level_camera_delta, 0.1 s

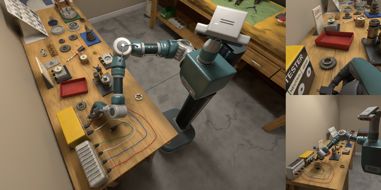R -277 803 363, -62 74 -26, -38 1 92, 3, tips 15 33 125, 16 57 126, 7 44 64, -10 41 57, -21 41 52. Base. Camera 849, 2 85 53, 100 -3 0

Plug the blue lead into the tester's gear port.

R476490524500495501497t504535484i507465481m500501499r499501499l500500500 B500500500
